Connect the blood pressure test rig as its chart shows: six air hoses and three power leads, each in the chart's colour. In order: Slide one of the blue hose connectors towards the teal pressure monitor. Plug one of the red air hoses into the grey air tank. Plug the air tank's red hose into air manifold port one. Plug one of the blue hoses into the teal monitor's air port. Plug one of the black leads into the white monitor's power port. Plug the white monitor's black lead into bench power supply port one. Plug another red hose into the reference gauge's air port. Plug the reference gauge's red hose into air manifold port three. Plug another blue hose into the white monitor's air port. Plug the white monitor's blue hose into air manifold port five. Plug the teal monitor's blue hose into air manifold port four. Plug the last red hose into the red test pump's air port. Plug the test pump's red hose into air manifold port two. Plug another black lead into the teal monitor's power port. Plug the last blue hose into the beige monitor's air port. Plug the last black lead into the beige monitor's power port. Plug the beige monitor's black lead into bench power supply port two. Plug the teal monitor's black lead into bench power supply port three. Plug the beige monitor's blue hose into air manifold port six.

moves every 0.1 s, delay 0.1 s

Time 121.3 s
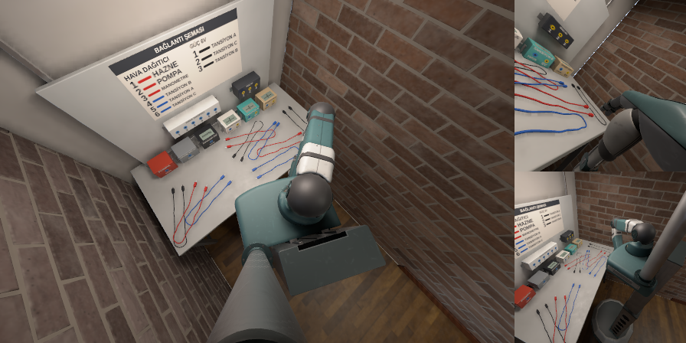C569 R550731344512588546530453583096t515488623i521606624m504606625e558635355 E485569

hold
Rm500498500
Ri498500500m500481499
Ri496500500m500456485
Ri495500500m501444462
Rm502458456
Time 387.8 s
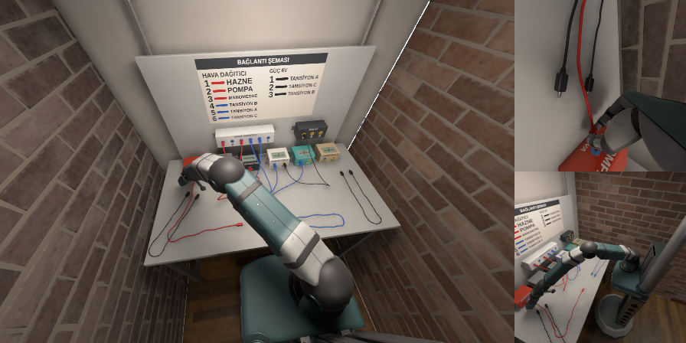C550 R409697398512572569407532482004t517531624i516556626m506545563e480594322 E493550

R499499506
R500499504
R500501502
R499501501500499499500
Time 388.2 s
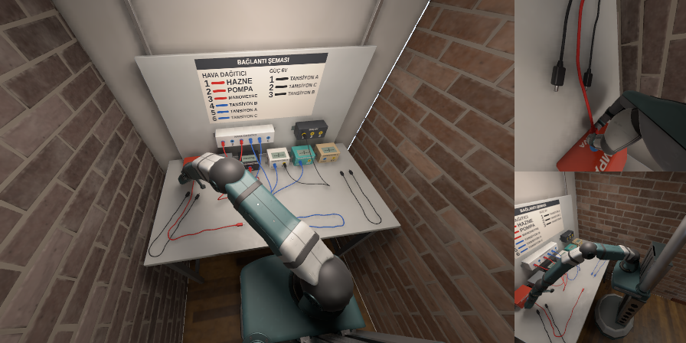C550 R409697400512572569407532483004t517531624i516556626m506545563e480596322 E493550

R499501502499498496500t499510497
R500499503498497494500
R502498505498495492500
R502498505498495491500t499512497i502487496
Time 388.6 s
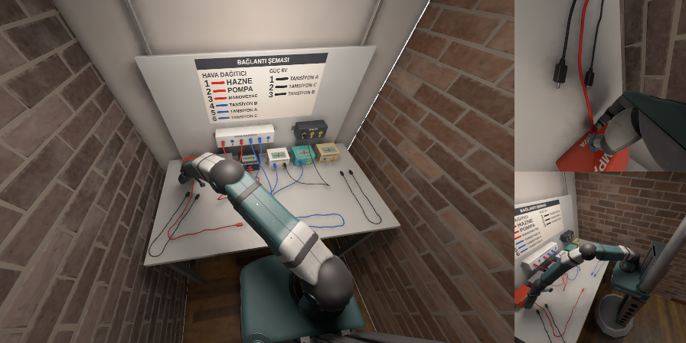C550 R409697401514572568411539477004t517532624i516556626m506545563e479598323 E493550

R502499505498496494500t499514496i503485494
Rt499516495i503483493
Rt499517494i503481492
Rt500520493i503479491
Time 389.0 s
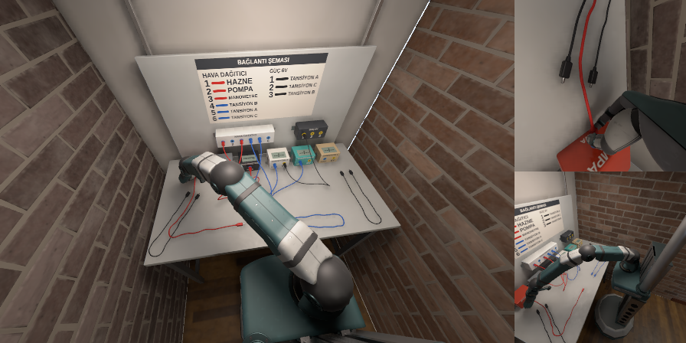C550 R409697402516573567414544474003t516532624i516555626m506545563e479600324 E493550

Rt501521493
R500500502501501501500t501525491i505474488
R500499503501502503500t503536483i506464478
R501499505501503504500t503537481i506462476
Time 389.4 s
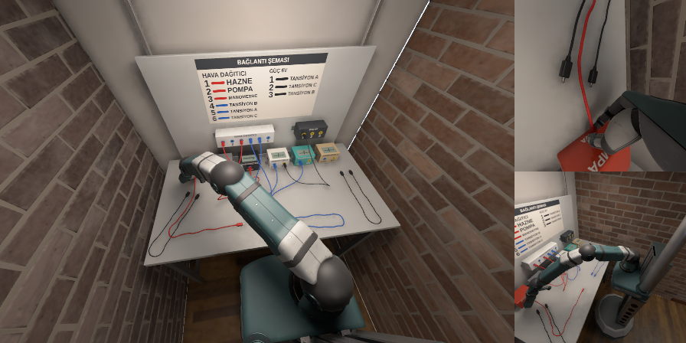C550 R409697402516572567413542475002t516533624i517555626m506545563e479599324 E493550

R501499508501503503500t504538480i508461475
R501499510i508460475
R502499511
R502498512501500500500
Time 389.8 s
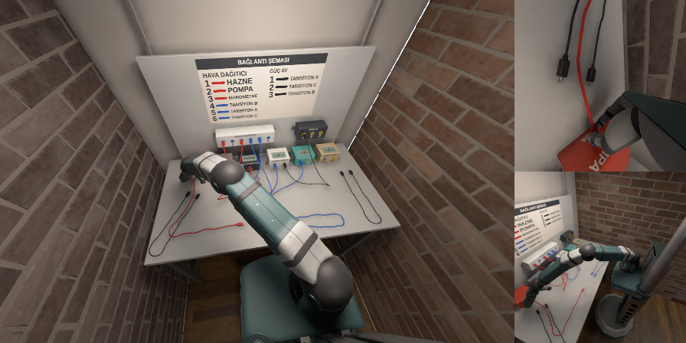C550 R410697403516572567411541477001t516535623i517556626m506545563e480600325 E493550

R502498512
hold
R502499508
hold
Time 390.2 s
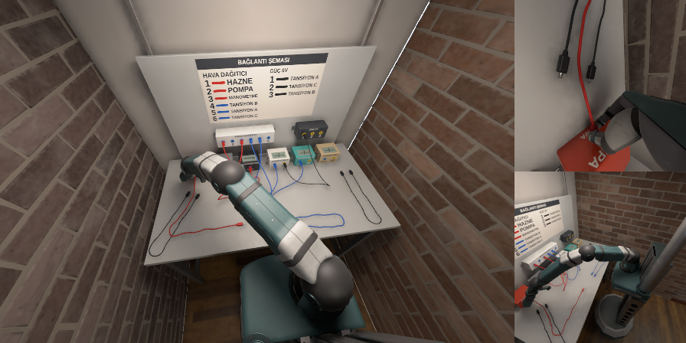C550 R410696404516572567412541477000t517536623i516557627m506545563e480601325 E493550

R500499505
R498500502
R498500500500500501500
R499500498
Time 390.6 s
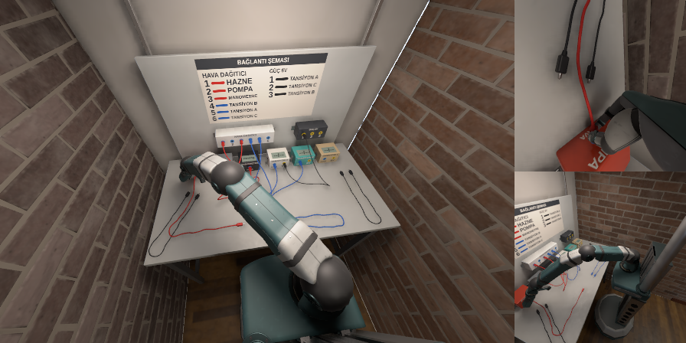C550 R409697403516572567411540477000t517536623i516557627m506545563e479600324 E493550

R498500498
R498500498500500501500
Rt502532485i508461477
Rt503535482i509458474
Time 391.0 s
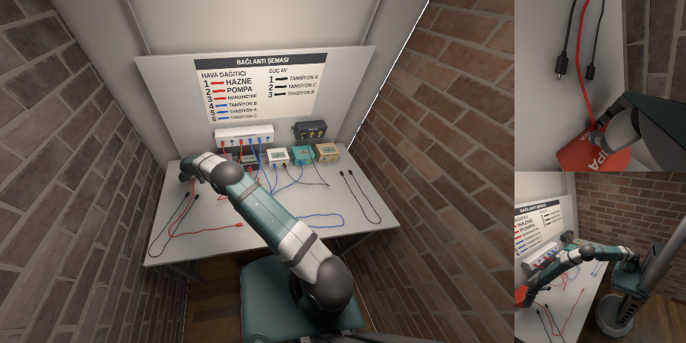C550 R409697403515572567411540478001t517535623i516557626m506545563e479600324 E493550

Rt502528488i506467483
Rt501511497i502488496
Rt500500499i500502500
Rt500498499i499504500
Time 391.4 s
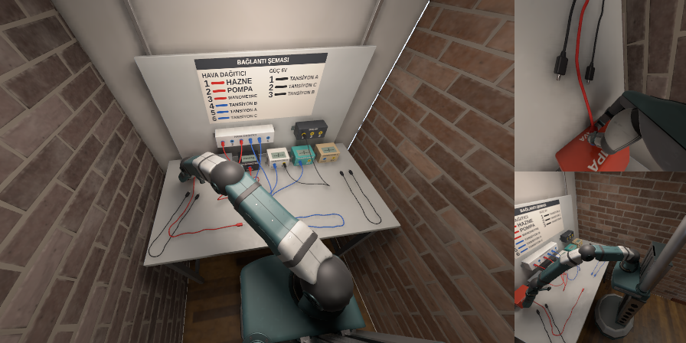C550 R409697403515572567411540478003t517533624i516557627m506545563e479600324 E493550

R499500499t500497499i499506500
R500500499500500500500t499485500i499519498m500498503
R501500500t499473500i500525499m500497505
Rt499478500i500520499m500500506
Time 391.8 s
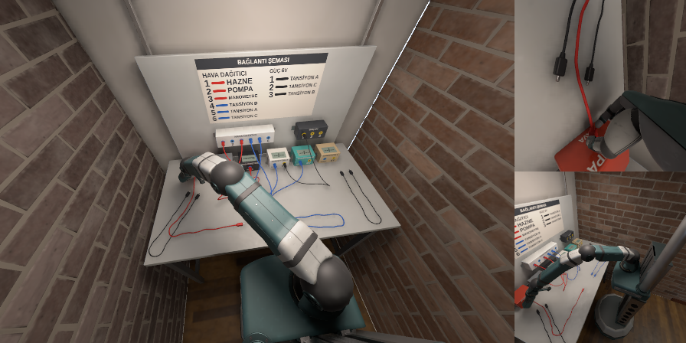C550 R409697403515572567411540478024t516519624i515574625m506543565e479600324 E493550

Rt499491500i500509500m500500506
Rm500501506
Rt500503501m500500505
hold
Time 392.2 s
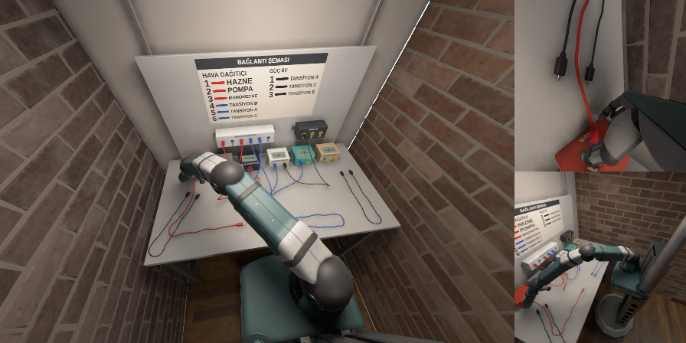C550 R409697403515572567411540478039t515509624i515583625m506543573e479600324 E493550

R500498499
R500492492500499500500
R499484483500498499500
R501473473498495497500
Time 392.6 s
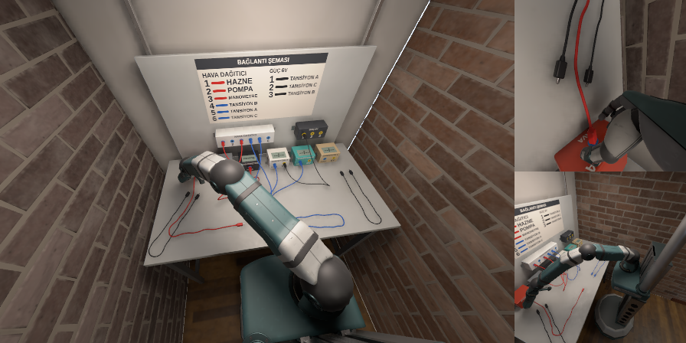C550 R409693399514572567412540476038t515511625i515583625m506543574e480595322 E493550

R505465466496493493500
R512460464493491487500
R519458464490489483500
R525460464488488479500
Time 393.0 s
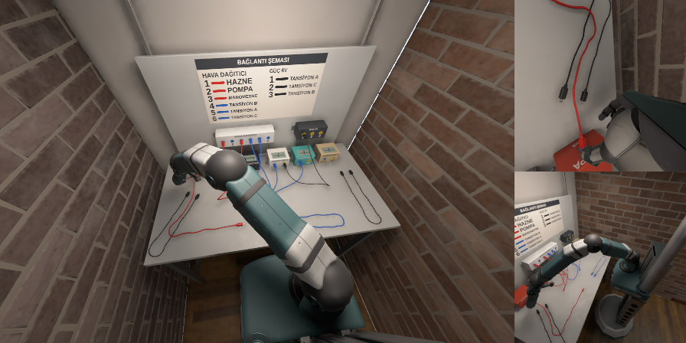C550 R413677384518575563423551461037t515511625i515583625m506543574e482579314 E493550

R529464463486486477500
R533471462484485476500
R536478461482484475500
R537487459480483474500
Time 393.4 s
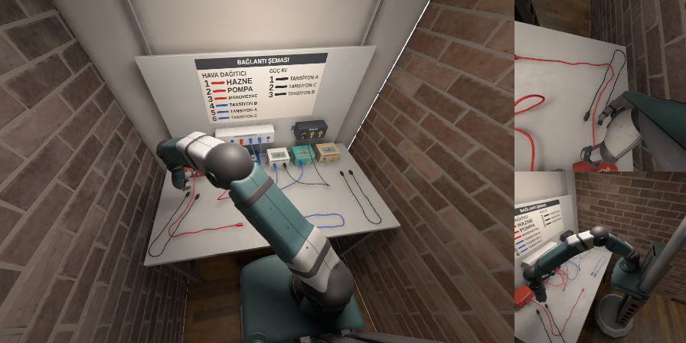C550 R427665367531580552454560435037t515511625i515583625m506543574e485571310 E493550

R537495457478482475500
R537504457476482475500
R537510457475483476500
R536517458475484478500
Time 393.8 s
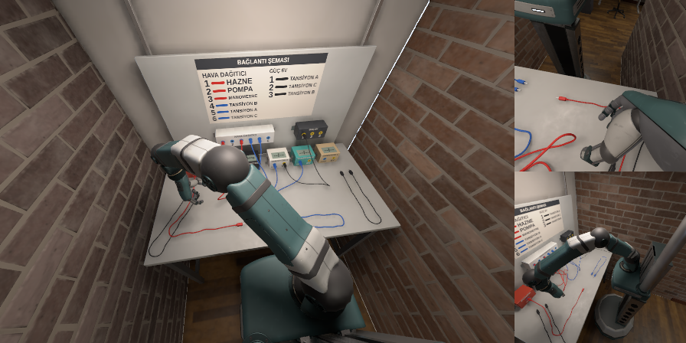C550 R443665348547581536495543410037t515511625i515583625m506543574e482574308 E493550

R535523459476484480500
R532532466477487482500
R528541474479490484500
R519545487484494488500
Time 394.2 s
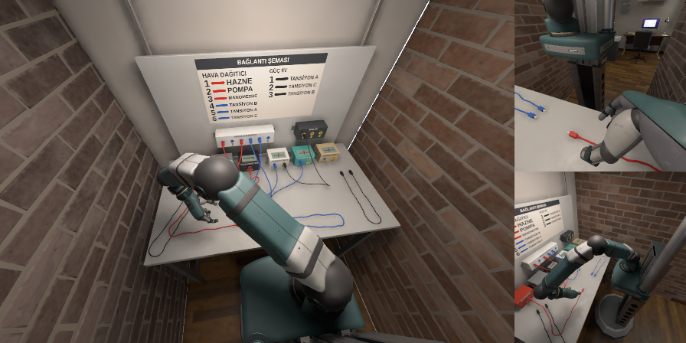C550 R457678333562576521521510403037t515511625i515583625m506543574e475584309 E493550

R512543498491498493500
R506533504496501497500
R503522504
R501511502
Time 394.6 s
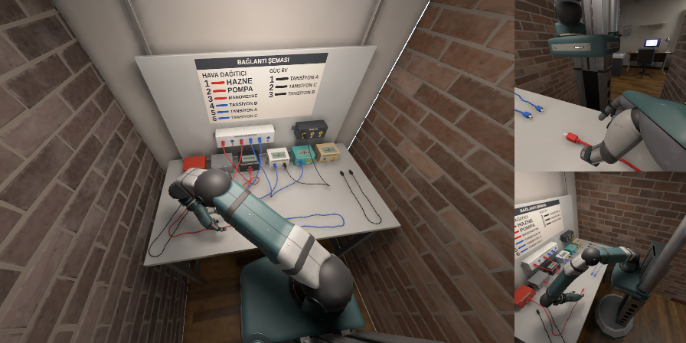C550 R460693332566573515522500402037t515511625i515583625m506543574e471598313 E493550

hold
hold
hold
R506501501500501500500t500503500i500495500
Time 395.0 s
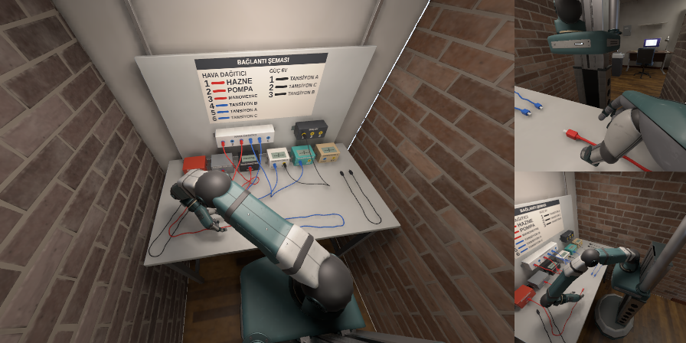C550 R460694333566573515522500402037t515511625i515583625m506543574e471598314 E493550

R513503502500502500500
R520507504500504500500t500503500i500495500
R525509504500505500500t500503500i500495500
R525512504500505500500t500504500i500495500
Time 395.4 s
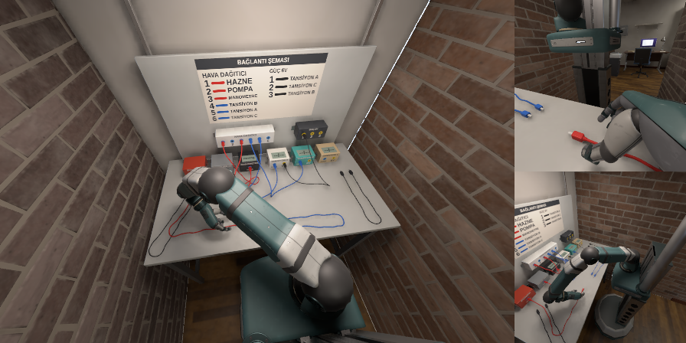C550 R468696334567573511517500401031t515514625i515577625m506543574e475597317 E493550

R521514504500505500500t500504500i500495500
R514516503t500504500i500495500
R508515501500502500500t500505500i500495500
R503512500t500505500i500495500
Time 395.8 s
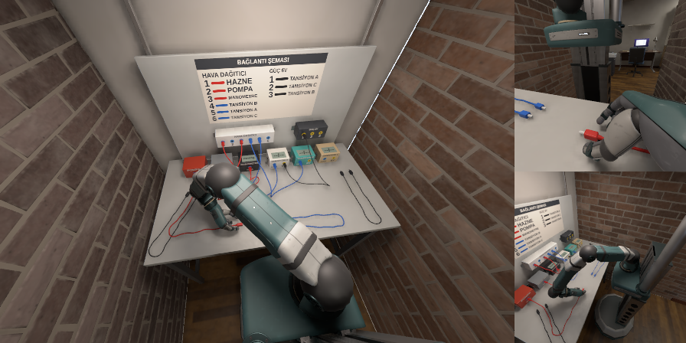C550 R475703335568573507511500401024t515519625i515571626m506543574e477599321 E493550

R501507500t500505500i500495500
R500503499t500505500i500494500
R500501499t500505500i500494500
Rt499506500i500494500
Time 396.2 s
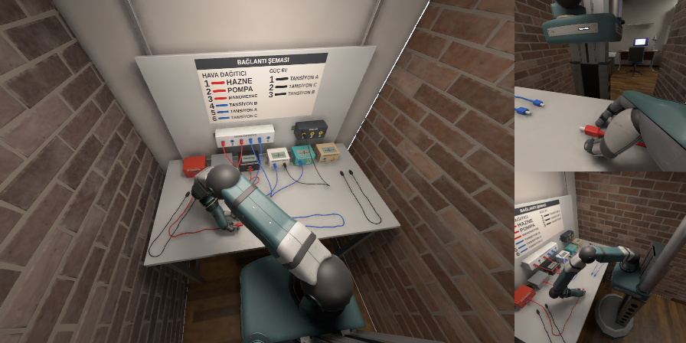C550 R475705335568573508511500401015t516524625i515564626m506543574e477600321 E493550

Rt499506500i500494500
Rt499506500i501494500
Rt499506500i501494500
Rt499507500i501494500
